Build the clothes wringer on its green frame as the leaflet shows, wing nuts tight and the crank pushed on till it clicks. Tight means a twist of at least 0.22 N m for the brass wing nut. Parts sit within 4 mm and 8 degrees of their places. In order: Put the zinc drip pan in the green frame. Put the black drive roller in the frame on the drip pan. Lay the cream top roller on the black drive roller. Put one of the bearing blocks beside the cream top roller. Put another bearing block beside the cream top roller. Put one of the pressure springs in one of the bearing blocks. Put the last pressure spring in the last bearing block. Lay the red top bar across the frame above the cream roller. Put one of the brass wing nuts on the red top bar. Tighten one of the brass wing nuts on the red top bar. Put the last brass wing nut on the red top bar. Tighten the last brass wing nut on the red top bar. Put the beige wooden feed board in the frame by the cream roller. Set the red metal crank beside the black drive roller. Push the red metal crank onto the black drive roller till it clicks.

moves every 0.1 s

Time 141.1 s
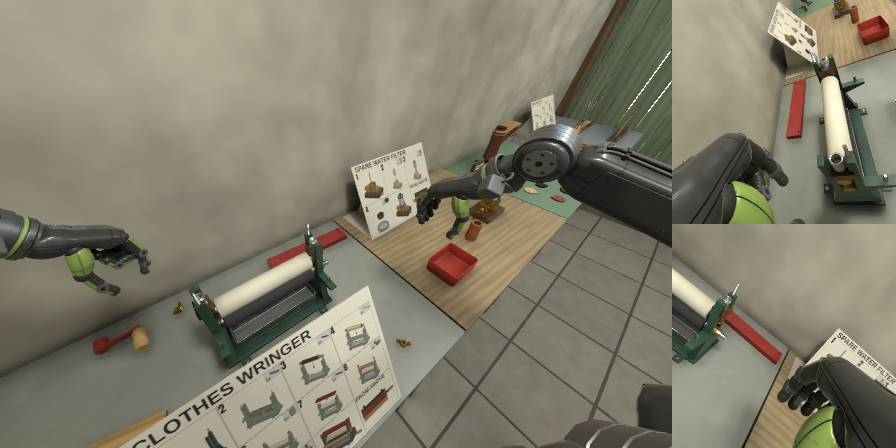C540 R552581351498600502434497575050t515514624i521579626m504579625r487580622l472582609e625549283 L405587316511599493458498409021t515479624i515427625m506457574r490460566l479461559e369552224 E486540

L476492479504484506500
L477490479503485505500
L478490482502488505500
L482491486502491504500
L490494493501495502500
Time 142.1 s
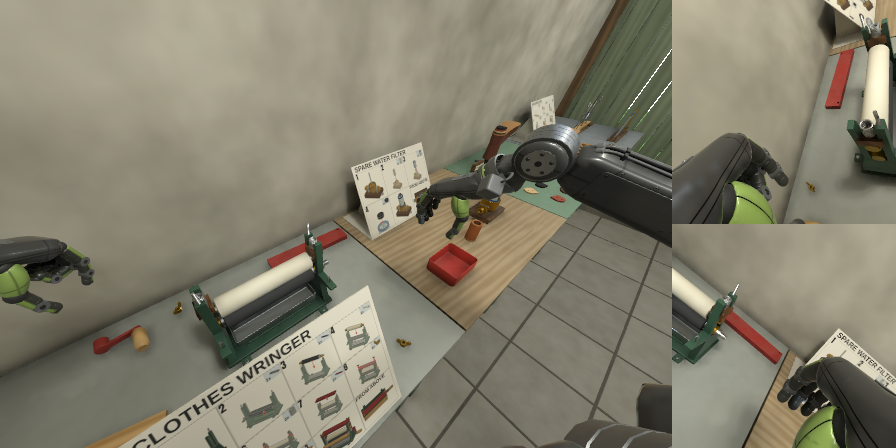C540 R552581351498600502434497575050t515514624i521579626m504579625r487580622l472582609e625549283 L390582305501600501486501401021t515479624i515427625m506457574r490460566l479461559e370552209 E486540

L498474498
L495474504501500501500
L493484510
L496502509
L501517503
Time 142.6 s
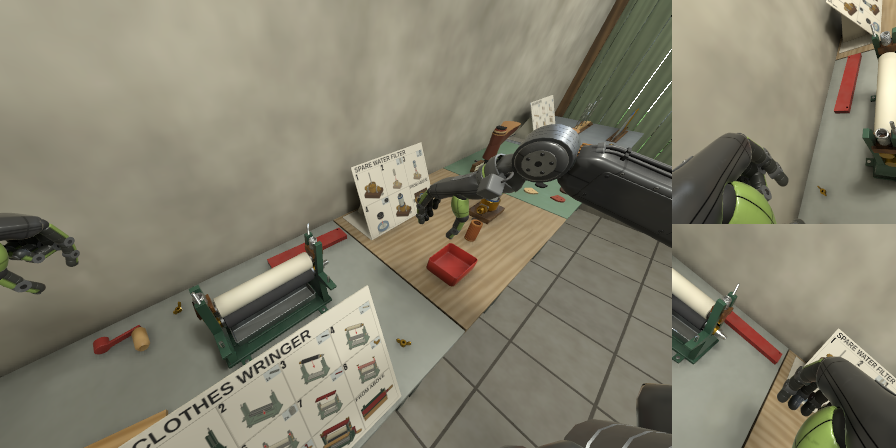C540 R552581351498600502434497575050t515514624i521579626m504579625r487580622l472582609e625549283 L388574308500600502487502401021t515479624i515427625m506457574r490460566l479461559e369550213 E486540

L506521493499500499500
L509516486
L506509489499500499500
hold
hold
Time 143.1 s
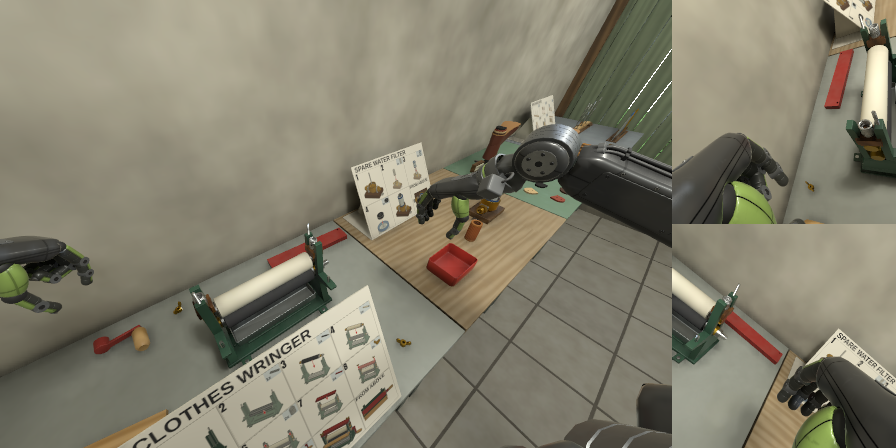C540 R552581351498600502434497575050t515514624i521579626m504579625r487580622l472582609e625549283 L390582305501600501486501401021t515479624i515427625m506457574r490460566l479461559e370552209 E486540

hold
hold
hold
B500498504
B501493515
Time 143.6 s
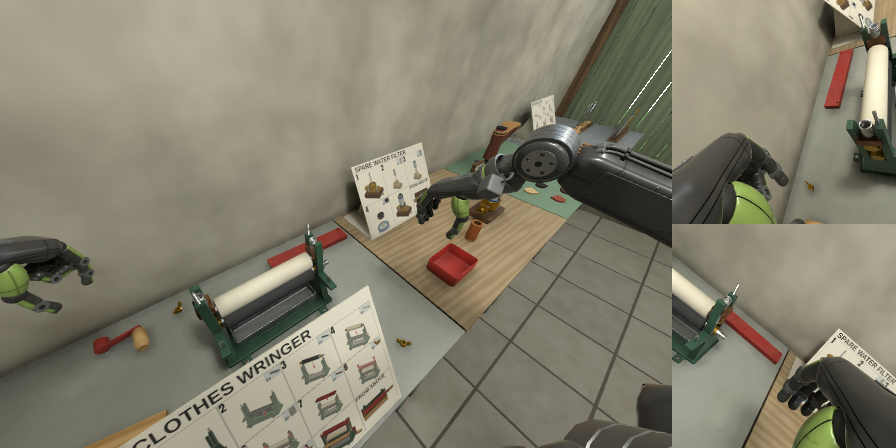C540 R553581351498600502434497575050t515514624i521579626m504579625r487580622l472582609e625549283 L391582304501600501486501401021t515479624i515427625m506457574r490460566l479461559e370552209 E486540

B503487531
L503498500 B505481546
B507475558
B507472565
B508470569
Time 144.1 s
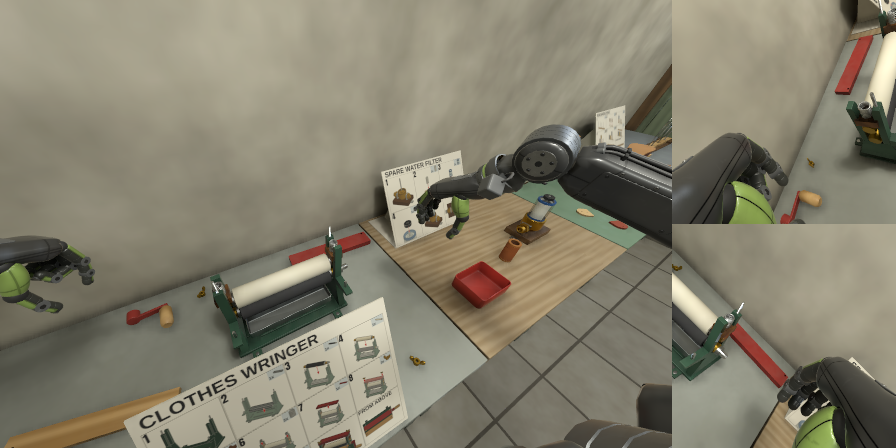C540 R553581351498600502434497575050t515514624i521579626m504579625r487580622l472582609e625549283 L391582305501600501486501401021t515479624i515427625m506457574r490460566l479461559e370552209 E486540

B508471568
B507473564
B506478554
B504483542
B502489526
